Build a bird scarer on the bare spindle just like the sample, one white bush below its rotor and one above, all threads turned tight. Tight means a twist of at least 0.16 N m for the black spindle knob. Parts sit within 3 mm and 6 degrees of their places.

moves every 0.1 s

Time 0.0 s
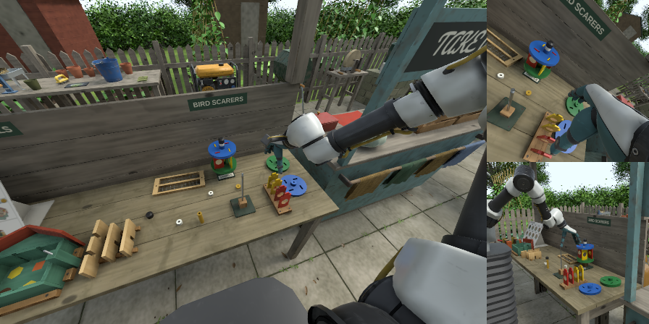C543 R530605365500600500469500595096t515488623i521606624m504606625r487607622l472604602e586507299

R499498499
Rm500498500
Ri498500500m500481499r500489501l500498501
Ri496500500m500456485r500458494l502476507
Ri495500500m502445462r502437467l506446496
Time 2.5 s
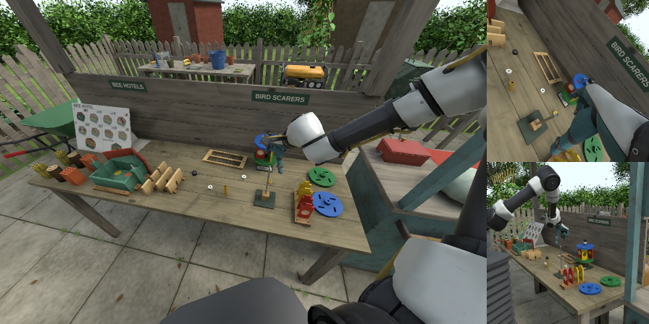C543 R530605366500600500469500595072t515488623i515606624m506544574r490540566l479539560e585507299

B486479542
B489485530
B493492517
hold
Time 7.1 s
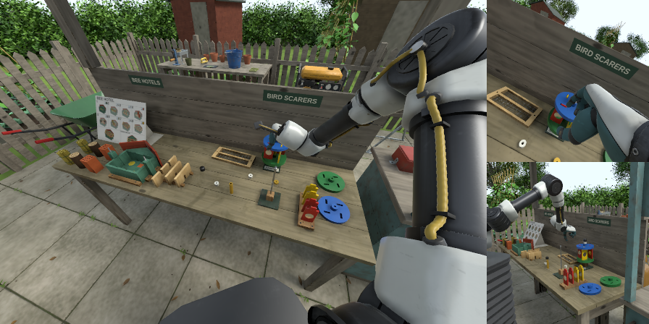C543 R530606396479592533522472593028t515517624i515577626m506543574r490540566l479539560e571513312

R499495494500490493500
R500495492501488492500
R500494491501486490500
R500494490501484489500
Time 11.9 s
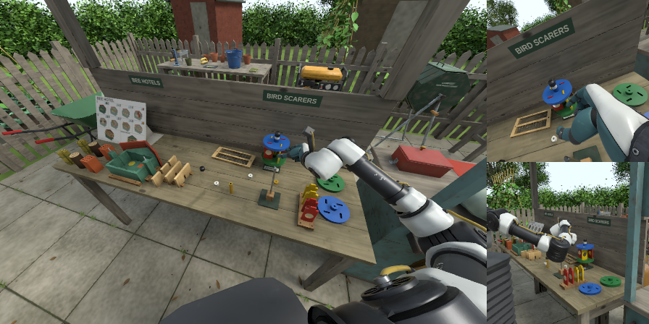C543 R544607380437558552567507574028t515517624i515577626m506543574r490540566l479539560e612588279

R502498504503499490500
R500498503503499493500
R500498502502499495500
R500499501501500496500
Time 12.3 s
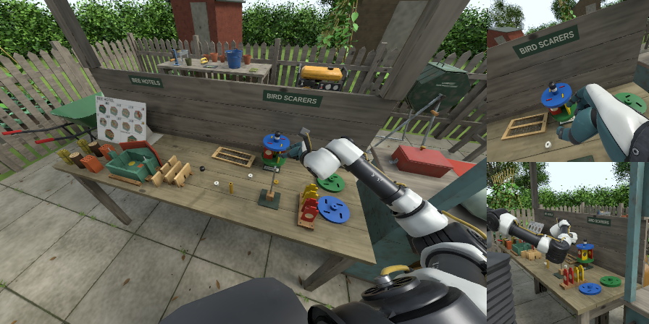C543 R545607381442561553567498575028t515517624i515577626m506543574r490540566l479539560e610590279

hold
hold
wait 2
R497498499500500502500
R495496500500500505500
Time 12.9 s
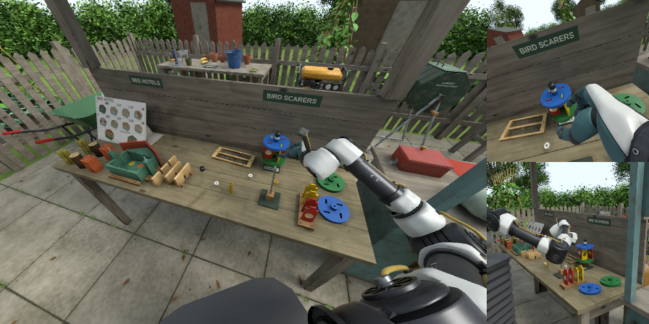C543 R545607381442561554567498574028t515517624i515577626m506543574r490540566l479539560e610591280

R491495501500500509500
R488492502500501513500
R484489502499501518500
R481485503499502523500
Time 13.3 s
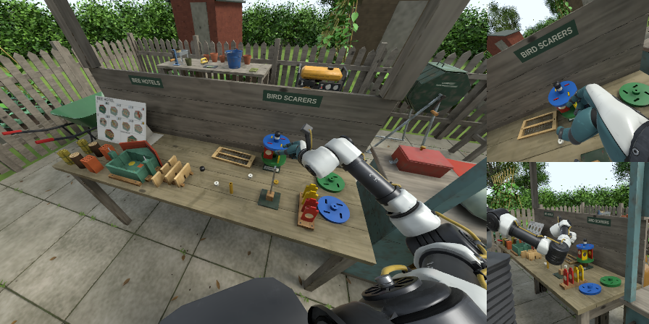C543 R540604382432550554567511574028t515517624i515577626m506543574r490540566l479539560e609592280

R479482504498502528500
R477478505497502533500
R476473506497502537500
R475469506496503542500
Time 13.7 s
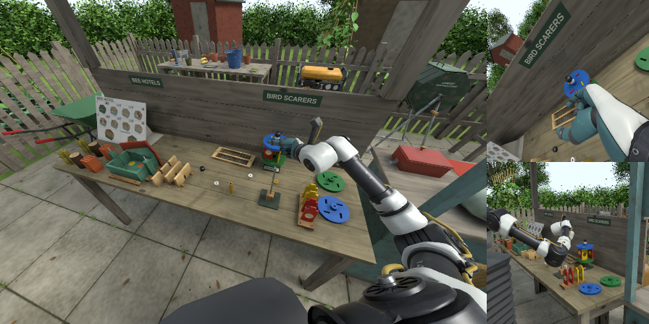C543 R531594384419519555557542570028t515517624i515577626m506543574r490540566l479539560e605596282

R476464506494503545500
R478460507493502549500
R481456508492501553500
R485453508490500556500
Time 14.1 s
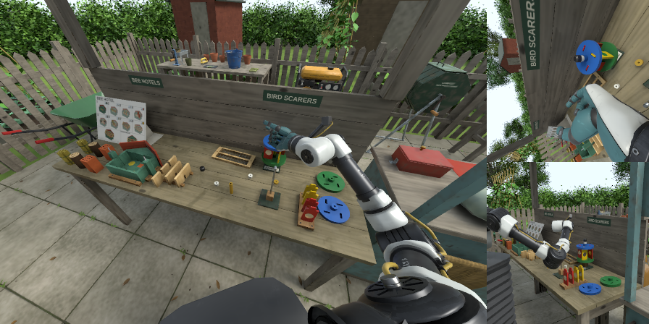C543 R524578387423472558519576562028t515517624i515577626m506543574r490540566l479539560e599602285

R490450509488499559500
R495448509487498561500
R500449510486496564500
R505451511485494566500
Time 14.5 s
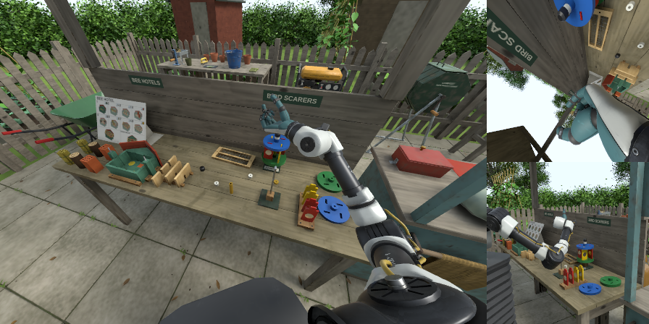C543 R524557392461435565452575547028t515517624i515577626m506543574r490540566l479539560e590606290

R510455513483491567500
R513458514483489568500
R515463515482487569500
R516468516482485569500
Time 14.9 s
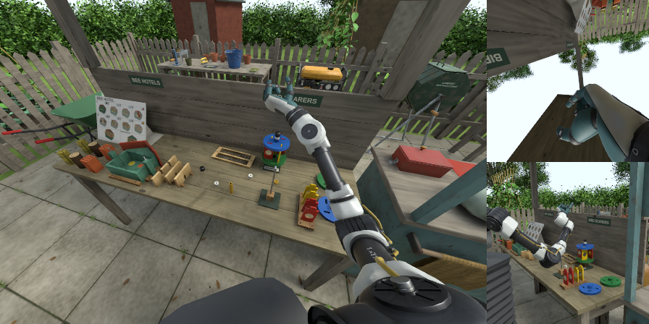C543 R532543399510441580404515523028t515517624i515577626m506543574r490540566l479539560e579610296

R515474517483483568500
R514480518484482568500
R512485519484481567500
R509490520485480566500
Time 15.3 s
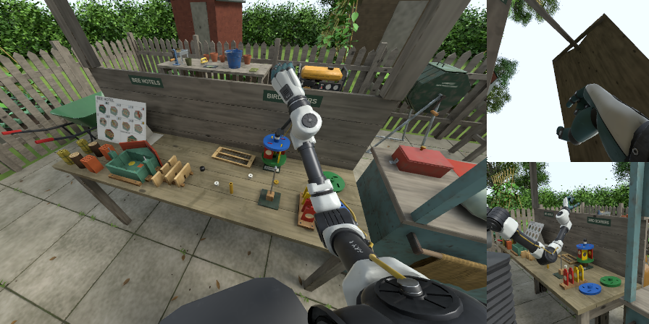C543 R538538407525479595424436506028t515517624i515577626m506543574r490540566l479539560e566611302

R506493520486479564500
R501497520486480563500
R498499519487480560500
R493502519488481558500
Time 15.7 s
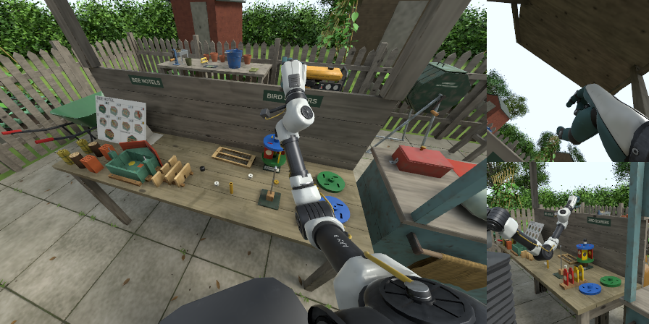C543 R538540416501511599492401511028t515517624i515577626m506543574r490540566l479539560e553609306

R491504518489483555500
R487506517489484552500
R485507516489485548500
R482507514490486543500
